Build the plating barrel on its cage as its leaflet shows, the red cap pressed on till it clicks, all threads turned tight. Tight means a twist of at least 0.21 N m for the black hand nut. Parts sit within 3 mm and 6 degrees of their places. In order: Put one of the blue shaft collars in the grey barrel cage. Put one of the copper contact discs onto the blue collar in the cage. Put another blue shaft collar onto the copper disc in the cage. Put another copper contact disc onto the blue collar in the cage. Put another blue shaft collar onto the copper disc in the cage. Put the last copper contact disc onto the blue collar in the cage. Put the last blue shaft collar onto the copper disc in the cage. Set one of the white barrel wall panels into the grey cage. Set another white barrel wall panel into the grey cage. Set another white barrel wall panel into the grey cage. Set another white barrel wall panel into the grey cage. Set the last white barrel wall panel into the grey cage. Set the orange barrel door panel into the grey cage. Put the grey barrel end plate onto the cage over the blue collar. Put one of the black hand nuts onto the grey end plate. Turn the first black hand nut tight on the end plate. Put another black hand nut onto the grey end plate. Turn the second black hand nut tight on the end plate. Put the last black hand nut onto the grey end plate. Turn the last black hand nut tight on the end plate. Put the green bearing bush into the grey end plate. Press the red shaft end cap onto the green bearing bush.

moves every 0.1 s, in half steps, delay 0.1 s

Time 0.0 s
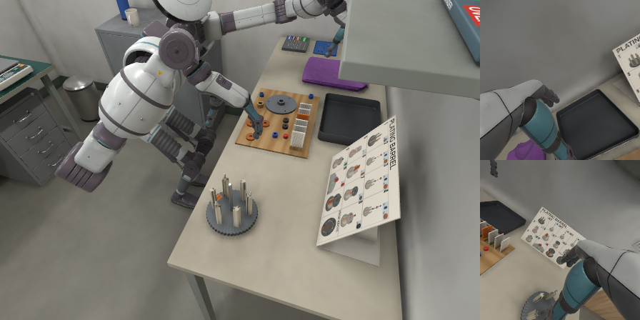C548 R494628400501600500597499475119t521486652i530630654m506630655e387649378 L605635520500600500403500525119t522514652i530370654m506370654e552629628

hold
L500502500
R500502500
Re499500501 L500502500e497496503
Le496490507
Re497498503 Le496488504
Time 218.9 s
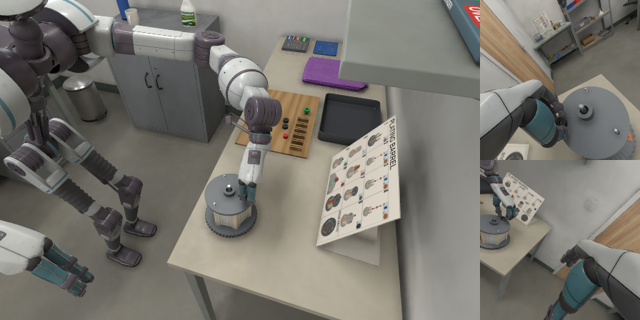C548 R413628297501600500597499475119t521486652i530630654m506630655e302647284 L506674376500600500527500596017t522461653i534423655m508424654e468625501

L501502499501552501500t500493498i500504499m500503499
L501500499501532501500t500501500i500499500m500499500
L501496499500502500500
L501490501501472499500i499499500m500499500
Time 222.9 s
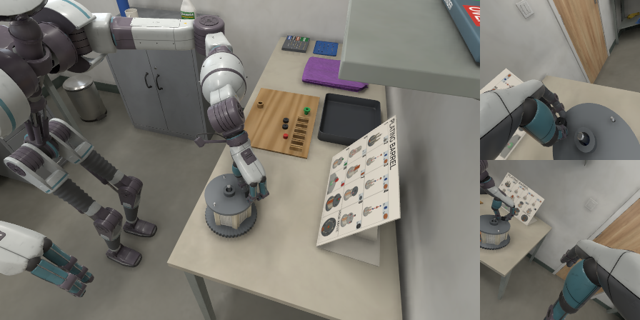C548 R413628297501600500597499475119t521486652i530630654m506630655e302647284 L506674376501600501444499583016t522460653i534424654m508423654e469611510

L504500501499566501500t502467487i497516494m500514494
L506500500499564501500
L504500499499566501500e499526482
L504500499499566501500e497546466
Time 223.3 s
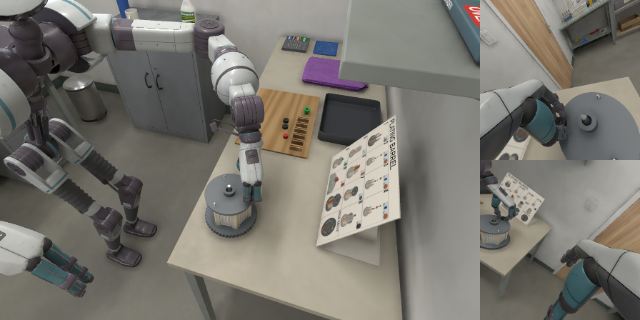C548 R413628297501600500597499475119t521486652i530630654m506630655e302647284 L506674376501600501490500599016t522460653i535424654m508423654e469615509

L504500499500566503500e493568450
L504500499500568503500
L503502497500566500500t501477492i497511496m500510496
L501502496500552500500t500493498i499503499m500503499
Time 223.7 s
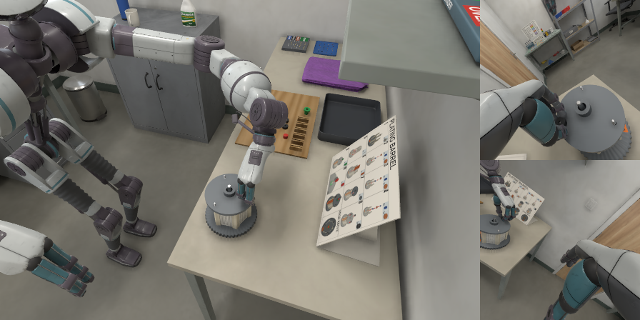C548 R413628297501600500597499475119t521486652i530630654m506630655e302647284 L507674376501600499538500592016t522460653i535424654m508423654e468625498

L500500497501532501500t500501500i500499500m500499500
L501496499501504501500
L501490499503476500500i500499500m500499500
L500480500501450499500t500500499i500499500m500499500e504482552
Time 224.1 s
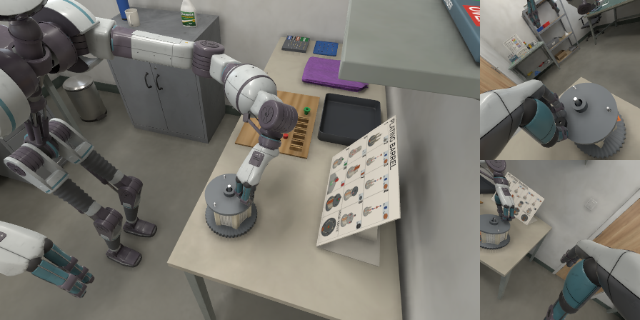C548 R413628297501600500597499475119t521486652i530630654m506630655e302647284 L507674376500600500543500590021t522463653i535422655m508422654e468625495

L499472501499432499500t500502500i500497500m500496500e504472569
L497478503497428500500t499506500i500494500m500493500e503470565
L499484501497430500500i499495500m500495500
L499490499499430499500m501498500
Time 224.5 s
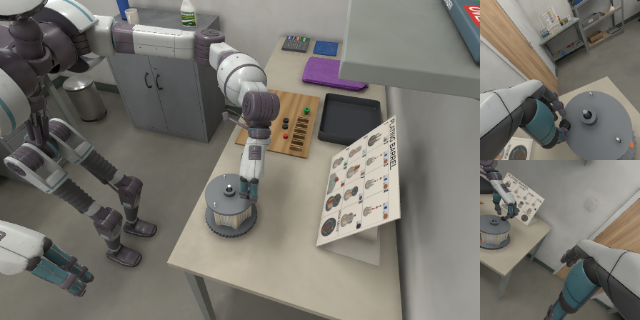C548 R413628297501600500597499475119t521486652i530630654m506630655e302647284 L507669376500600501493499600030t522467653i535417655m508416654e468619508

L499494499499430499500t500501500i499499500e500486525
L497498500499430499500
L497502500499430499500
L499498499499426499500
